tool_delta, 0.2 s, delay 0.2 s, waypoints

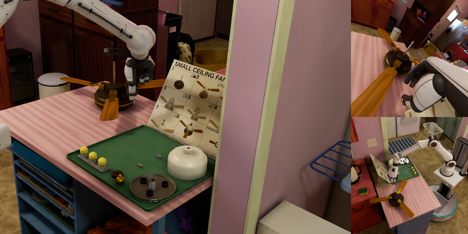R -132 641 1569, -3 100 2, -7 -2 100, 33, tips 21 40 176, 33 94 178, 9 94 178, -14 57 93, -30 56 84. Base. Camera 765, 2 42 91, 100 -6 0

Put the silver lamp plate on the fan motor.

R487399497501498527501t500500500i500500500m500500500r500499500l500499500 B500500500
